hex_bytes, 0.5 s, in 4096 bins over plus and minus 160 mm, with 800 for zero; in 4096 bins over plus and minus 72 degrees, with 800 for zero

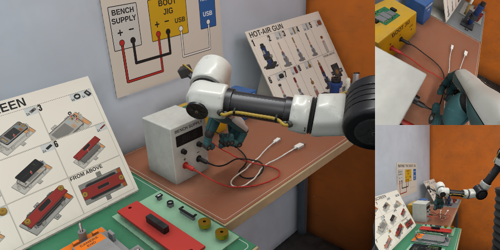R 28 442 853, -34 94 0, 73 27 63, 8, tips 17 30 106, 18 64 108, 6 44 74, -10 41 64, -22 39 58. Base. Camera 514, -4 40 92, 100 9 0

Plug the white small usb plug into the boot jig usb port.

858C0D6C76FC8329E0EA18008008008008008008008008008007F3808800800800800800800
